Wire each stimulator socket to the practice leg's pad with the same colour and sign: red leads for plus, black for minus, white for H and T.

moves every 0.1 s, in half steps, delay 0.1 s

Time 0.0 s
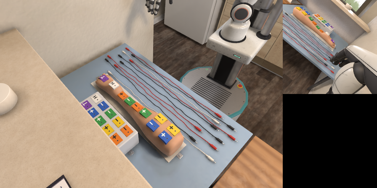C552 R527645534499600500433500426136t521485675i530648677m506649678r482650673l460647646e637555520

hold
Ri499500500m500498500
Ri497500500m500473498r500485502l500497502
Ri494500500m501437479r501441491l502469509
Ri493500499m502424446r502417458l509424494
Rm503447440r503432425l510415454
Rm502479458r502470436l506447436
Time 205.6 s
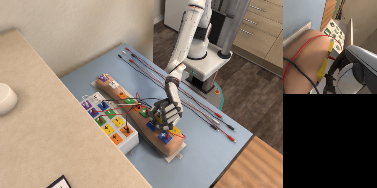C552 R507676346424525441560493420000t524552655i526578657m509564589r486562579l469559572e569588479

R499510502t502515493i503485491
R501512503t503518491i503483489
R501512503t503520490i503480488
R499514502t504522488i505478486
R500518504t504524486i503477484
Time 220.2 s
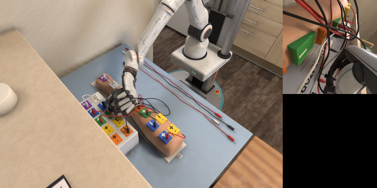C552 R458677363423527442560498420000t523552655i526578658m509564589r486562579l469560572e549594480

Rt503516492i503484491
R501502503t503518491i504483490
Rt503519490i504481488
Rt503520489i504480487
hold
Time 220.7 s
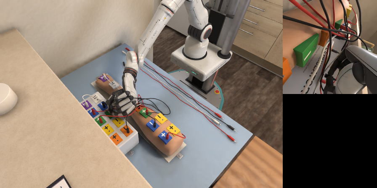C552 R458678363423527442560498420000t523553655i526578658m509564589r486562579l469560572e549595480

hold
hold
hold
R499504502t504524487i504477485
R499508502t504525486i504476484
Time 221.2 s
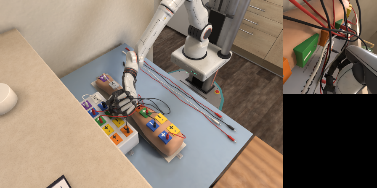C552 R458678363423527442560498420000t524553655i527577658m509564589r486562579l469560572e549595480

R502510501
R502512501
R500514500
R499514502
R501516503
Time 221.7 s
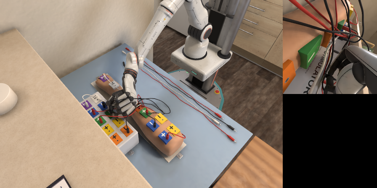C552 R458680363423527442560498420000t523553655i526577658m509564589r486562579l469560572e548595479

R501520503
R501522503
R501524503
R499518502
hold
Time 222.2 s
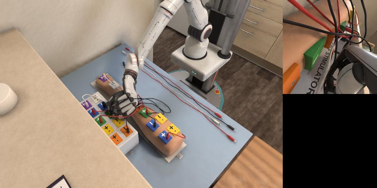C552 R458681363423526442560497420000t522553655i526578658m509564589r486562579l469560572e547596478

hold
R499510502t505523487i505477485
R499504502t505522488l500500501
R499500502t504516491i503485489m500500503r500499502l501499502
R502494505t503503497i501499496m500498509r500497508l502497507
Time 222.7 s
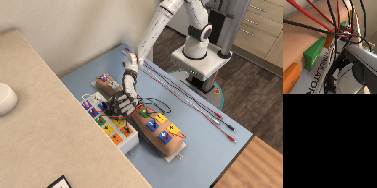C552 R458681363423527442560498420000t522553655i526578658m509564589r486562579l468560572e548596479

R513468526t502494500i499509499m500496512r500495510l502495509
R525440553499498502500t501492501i499510500m499499511r500497510l501498509
R526424588501488507500t500491501i499508500m499500507r500499507l500499505
R514438609507476513500t500496500i500503500r500500503
R502454618512468516500t500499500m500500502r500500502l500500502
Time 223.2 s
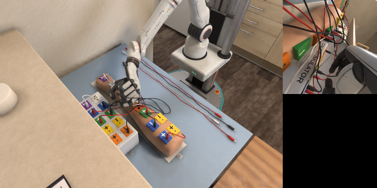C552 R462670377426524438564501424009t524545655i525589657m509562604r486557593l470555583e555590488

R498468618517466514500t500501500i500499500
R494476621524468511500
R491484619527470509500
R490490620533470507500
R487498621541470505500
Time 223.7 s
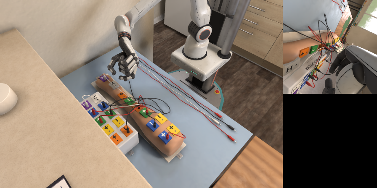C552 R463663407444529422583521448008t524546655i525588657m509561605r486557594l469555585e559586500

R487504621548472500500
R485510620555474496500
R486518618559476492500
R484526617566480489500
R485534608568484485500
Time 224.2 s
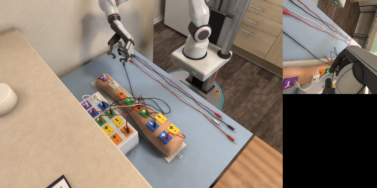C552 R461667440465564432592535485008t524546655i525588657m509561605r486557594l469555585e553588503

R485544600569488484500
R488554587570492482500
R488564574571496480500
R489572560571496480500
R492580543570496482500
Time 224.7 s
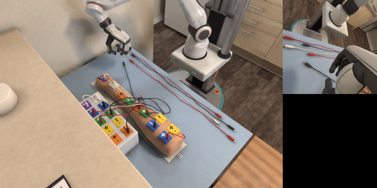C552 R459683466483596480597520513008t524546655i525588657m509561605r486557594l469555585e538596497

R495584529564496483500
R497582517553496488500
R500564509536496493500
R501530503517498498500
hold
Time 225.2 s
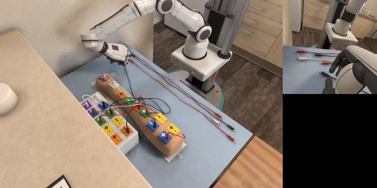C552 R458703474495597524598499522008t524546655i525588657m509561605r486557594l469555585e522612485

hold
hold
R521520512
R537538523502498501500
R530538519
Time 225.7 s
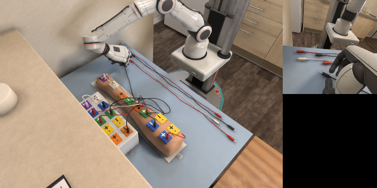C552 R461706476494597525598500522008t524546655i525588657m509561605r486557594l469555585e522612484

R515528506
R506526501
R503524502
R502514501
hold
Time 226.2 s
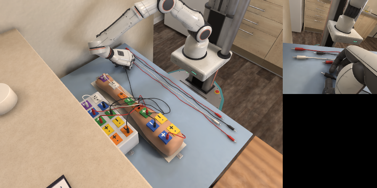C552 R464714478494596526597500523007t524546654i525588656m509562605r486557594l469555585e523611485

Rt500503500i500496500
hold
Rt500503501i500496501
Rt499502501i500496501
Rt499502501i500496501
Rt499503500i500495500
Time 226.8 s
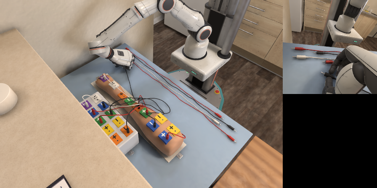C552 R464714478494597525597500523002t525549654i526583656m509561605r486557594l469555585e523611485

Rt500503500i501495500
Rt500498500i500500501
Rt500502499i500497498m500500499r500500498l501500499
Rt501506497i501494496m500500496r500500496l501501496
Rt501509496i502492495m500500495r500500496
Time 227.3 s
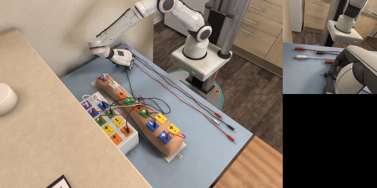C552 R464714478494597525597500523000t525550654i526580656m509561605r486557594l470555585e523611485

Rm500500495r500500496l501501496
Rt501509498i501492497m500500495r500500496l501501496
Rm500500496r500500496
Rm500500496r500501496l500501497
Rt501508497m500500496r500501496l500501497
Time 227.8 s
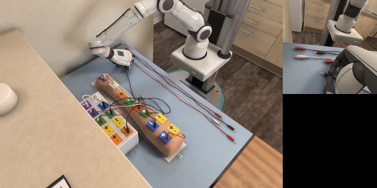C552 R463714478494597525597500523000t525552653i526579656m509562597r486557587l470557578e523611485

Rm500500496r500501496l500501497
R506484490498500499500t502513494i503487493m500501496l500501497
R509454468496502500500t502516492i503484491r499502498
R511426451480504503500t502518491i503483490m500502498r499502498l500501498
R515414442456506505500
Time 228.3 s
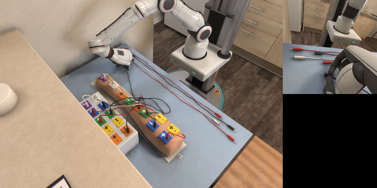C552 R464710474494597524597500522000t525553654i527578656m509563591r486558582l469559574e525610484

R516412435439508507500m500501499r500502498
R517414429434508507500
R518420423434508504500
R518428419435506505500
R519434414435506505500
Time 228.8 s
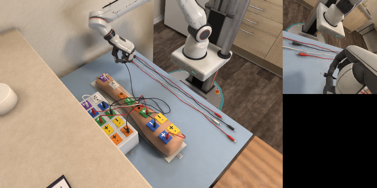C552 R468688453489596475598514512000t525553654i528578656m509564589r486561579l469560572e538597493

R521438411436506503500
R521444406440506501500
R522450400440506501500
R522458395441508499500
R521466393443510495500
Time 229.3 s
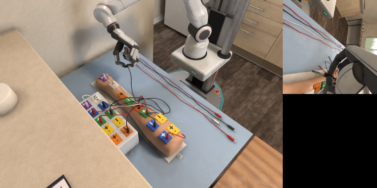C552 R473671425484569430598519496000t525553654i528578656m509564589r486561579l469560572e546591498

R521476390447510493500
R523488389450510490500
R523504394456512489500
R519526410466512490500t504518491
R513528441479508493500
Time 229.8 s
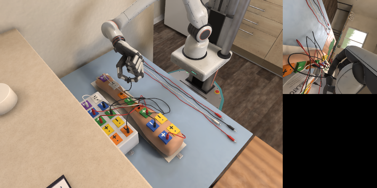C552 R478665394480534408598505481000t525553654i528578656m509564589r486561579l469560572e545593493

R508516474489504496500
hold
hold
Rt503515493i501487493m500500499
Rt502510496i500491496m500501498r499501498l500501499
